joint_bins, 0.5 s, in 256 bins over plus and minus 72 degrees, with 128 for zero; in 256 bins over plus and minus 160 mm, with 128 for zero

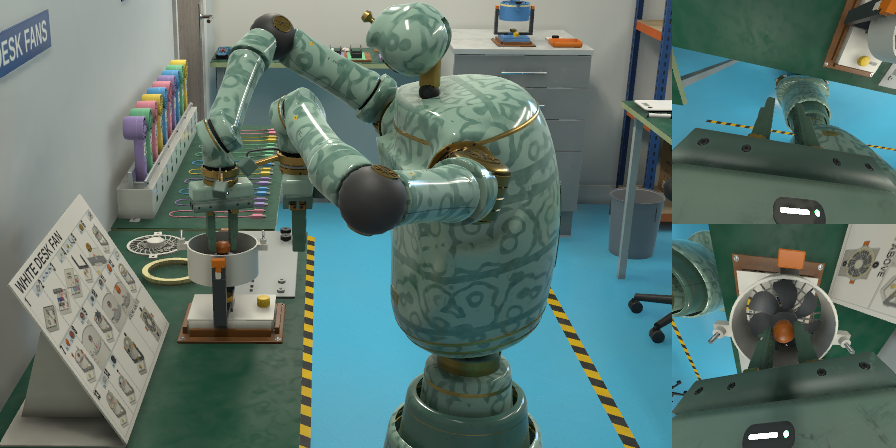R joints 138 8 -130 98 145 -67 166, 481 -39 158, 0 0 -100, 99 16 0, 27. L joints 116 50 -82 131 152 -121 114, 367 184 242, -1 -1 -100, -18 -98 1, 26. Torso joints 247. Base. Camera 577 1683 807, -17 -93 -33, -98 17 1

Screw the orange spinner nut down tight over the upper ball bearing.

128 128 128 128 127 129 129 97 128 128 128 128 128 128 128 61 128 128 128 128
